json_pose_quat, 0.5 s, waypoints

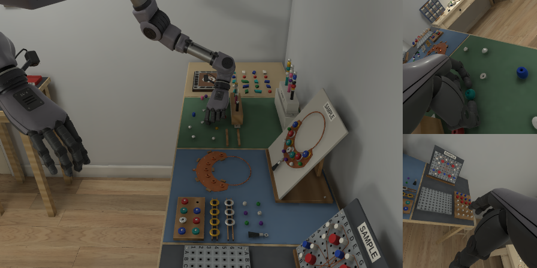R 430 -399 373, 0 0 -100, 100 0 0, 96, tips 15 -12 123, 26 105 124, 5 106 125, -16 106 122, -40 102 103. L 352 369 0, 0 -4 -100, -17 98 -4, 15, tips 15 -26 108, 23 -67 109, 5 -44 74, -11 -40 66, -27 -37 59. Base. Camera 942 -742 777, -42 72 -55, 87 49 -1
{"right": {"position": [0.430, -0.399, 0.373], "rotation": [0.000, 0.707, 0.707, 0.000], "gripper": 0.096, "thumb": [0.015, -0.012, 0.123], "index": [0.026, 0.105, 0.124], "middle": [0.005, 0.106, 0.125], "ring": [-0.016, 0.106, 0.122], "little": [-0.040, 0.102, 0.103]}, "left": {"position": [0.352, 0.369, 0.000], "rotation": [0.003, 0.087, -0.996, 0.018], "gripper": 0.015, "thumb": [0.015, -0.026, 0.108], "index": [0.023, -0.067, 0.109], "middle": [0.005, -0.044, 0.074], "ring": [-0.011, -0.040, 0.066], "little": [-0.027, -0.037, 0.059]}, "base": [0.000, 0.000, 0.000]}

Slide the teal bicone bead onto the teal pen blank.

{"left": {"position": [0.353, 0.370, -0.002], "rotation": [0.003, 0.087, -0.996, 0.017], "gripper": 0.008, "thumb": [0.015, -0.030, 0.108], "index": [0.022, -0.062, 0.109], "ring": [-0.012, -0.040, 0.065], "little": [-0.027, -0.038, 0.059]}}
